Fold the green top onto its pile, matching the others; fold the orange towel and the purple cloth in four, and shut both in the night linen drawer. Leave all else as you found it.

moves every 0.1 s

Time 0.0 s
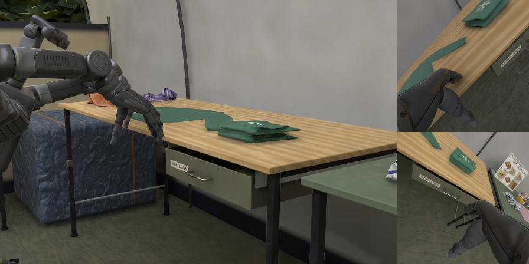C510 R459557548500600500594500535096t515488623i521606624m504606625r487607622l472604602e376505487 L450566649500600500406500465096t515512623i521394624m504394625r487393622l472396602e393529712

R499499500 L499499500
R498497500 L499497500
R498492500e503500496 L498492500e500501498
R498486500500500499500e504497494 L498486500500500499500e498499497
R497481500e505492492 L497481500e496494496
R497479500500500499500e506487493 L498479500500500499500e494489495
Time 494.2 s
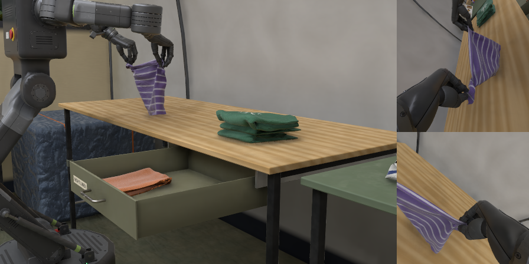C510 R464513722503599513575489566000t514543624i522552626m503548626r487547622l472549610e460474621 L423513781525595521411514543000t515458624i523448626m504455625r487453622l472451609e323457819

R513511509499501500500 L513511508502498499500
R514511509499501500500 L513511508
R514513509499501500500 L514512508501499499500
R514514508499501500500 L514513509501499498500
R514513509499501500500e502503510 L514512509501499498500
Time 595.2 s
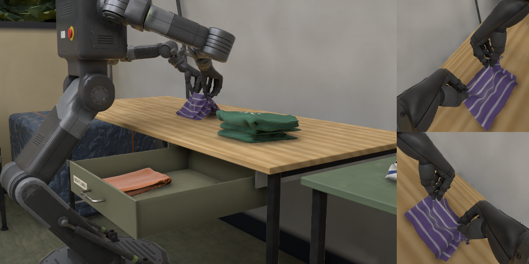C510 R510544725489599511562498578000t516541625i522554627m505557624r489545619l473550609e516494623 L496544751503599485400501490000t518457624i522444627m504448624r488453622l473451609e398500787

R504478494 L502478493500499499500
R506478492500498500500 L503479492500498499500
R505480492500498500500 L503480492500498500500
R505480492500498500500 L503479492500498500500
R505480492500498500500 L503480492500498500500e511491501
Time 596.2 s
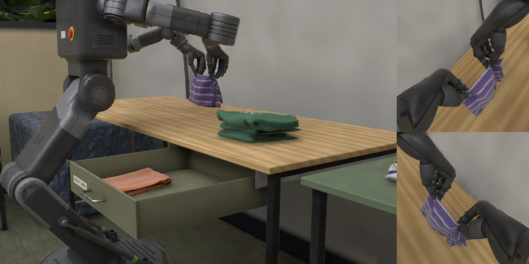C510 R516524719488599510557498582000t516541625i522554627m505557624r489545619l473550609e520482615 L500524744504599485401502484000t518457624i522444627m504448624r488453622l473451609e408494787

hold
hold
hold
hold
hold
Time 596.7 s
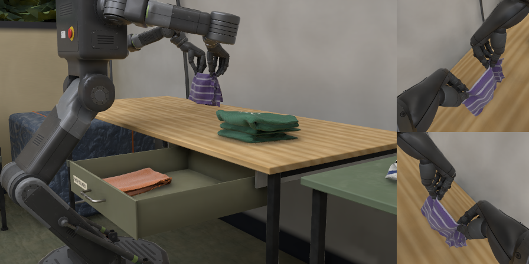C510 R516522719488599510556498583000t516541625i522554627m505557624r489545619l473550609e520481615 L500522743504599485401502484000t518457624i522444627m504448624r488453622l473451609e408493787

hold
hold
hold
hold
hold
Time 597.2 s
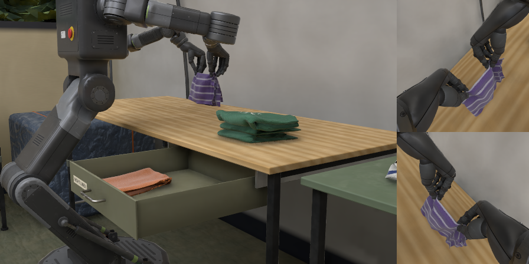C510 R516523718488599510556498583000t516541625i522554627m505557624r489545619l473550609e520481615 L500522743504599485401502484000t518457624i522444627m504448624r488453622l473451609e408493787

hold
hold
hold
B495500500
B486500500
R498497498 B476499500
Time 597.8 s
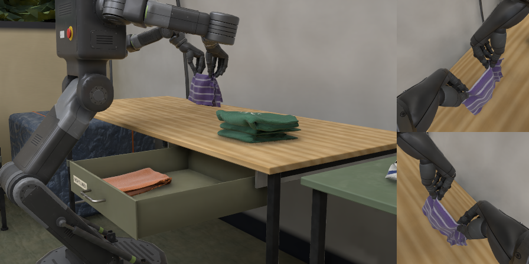C510 R514523717488599510556499583000t516541625i522554627m505557624r489545619l473550609e518481614 L498523742504599485401501484000t518457624i522444627m504448624r488453622l473451609e406493786

B467499500
B458499500
B452499501
B445499501
B439499501
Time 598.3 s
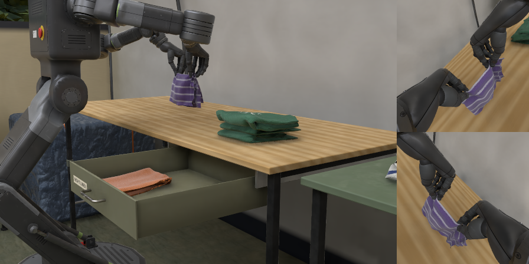C510 R495522705488599510556498583000t516541625i522554627m505557624r489545619l473550609e499481601 L479522729504599485401502483000t518457624i522444627m504448624r488453622l473451609e387493773

B435499500
R499499499 B431499500
B429499500
B428498501
B430498501
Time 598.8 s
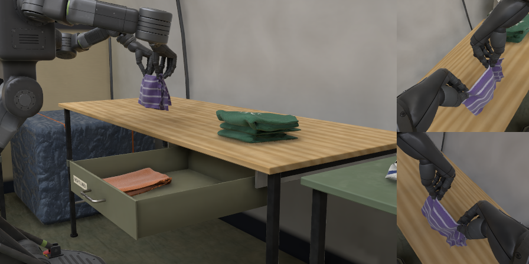C510 R461522683488599510556498583000t516541625i522554627m505557624r489545619l473550609e469481581 L445522707504599485401502483000t518457624i522444627m504448624r488453622l473451609e357493753

B431499501
B435499500
B438499500
B443499500
B449499501
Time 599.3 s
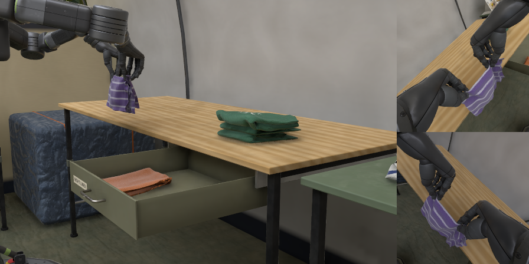C510 R436522666488599510556498583000t516541625i522554627m505557624r489545619l473550609e441481563 L420522691504599485401502483000t518457624i522444627m504448624r488453622l473451609e328493734

B457499501
B465499501
B474499500
B483500500
hold
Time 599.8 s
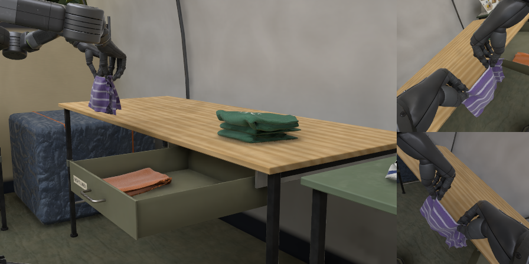C510 R421522656488599510556498583000t516541625i522554627m505557624r489545619l473550609e427481553 L405522681505599485401502483000t518457624i522444627m504448624r488453622l473451609e314493724

B499497500
B501491500
B500483500
B500475499
L499497495501500500500 B499468499
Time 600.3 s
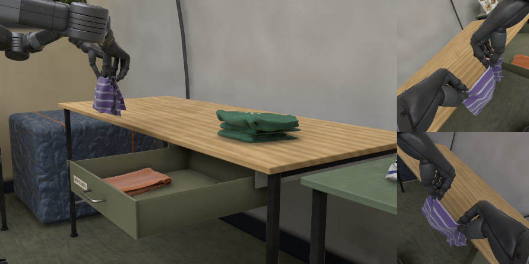C510 R426522650488599510556498583000t516541625i522554627m505557624r489545619l473550609e430481548 L410522675504599485401502483000t518457624i522444627m504448624r488453622l473451609e317493719

L500498496 B499463499
B499457500
B500451500
B500446500
B499441499
